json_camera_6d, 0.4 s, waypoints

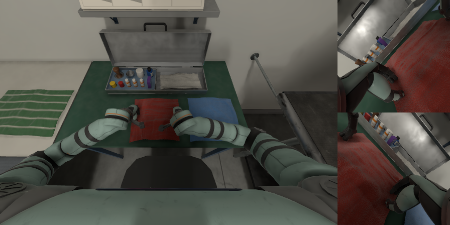R 36 31 575, 0 46 89, 1 -89 46, 19, tips 14 28 102, 17 55 104, 3 64 104. L -165 22 587, 0 47 88, -1 88 -47, 29, tips 13 -19 105, 18 -59 105, 3 -61 105. Base. Head 0 54. Camera 542, 0 -47 -88
{"right": {"position": [0.036, 0.031, 0.575], "rotation": [-1.000, -0.005, 0.001, 0.005, -0.885, 0.465], "gripper": 0.019, "thumb": [0.014, 0.028, 0.102], "index": [0.017, 0.055, 0.104], "middle": [0.003, 0.064, 0.104]}, "left": {"position": [-0.165, 0.022, 0.587], "rotation": [1.000, 0.004, -0.004, -0.005, 0.884, -0.467], "gripper": 0.029, "thumb": [0.013, -0.019, 0.105], "index": [0.018, -0.059, 0.105], "middle": [0.003, -0.061, 0.105]}, "base": [0.000, 0.000, 0.000], "head": [0.001, 0.950]}

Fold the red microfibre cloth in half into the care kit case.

{"right": {"position": [0.037, 0.028, 0.576], "rotation": [-1.000, -0.004, 0.001, 0.004, -0.891, 0.455], "gripper": 0.048, "thumb": [0.013, 0.010, 0.105], "index": [0.018, 0.070, 0.105], "middle": [0.003, 0.070, 0.106]}, "left": {"position": [-0.165, 0.022, 0.588], "rotation": [1.000, 0.005, -0.003, -0.006, 0.886, -0.463], "gripper": 0.030, "thumb": [0.013, -0.019, 0.104], "index": [0.018, -0.059, 0.105], "middle": [0.003, -0.063, 0.106]}, "base": [0.000, 0.000, 0.000], "head": [0.002, 0.950]}
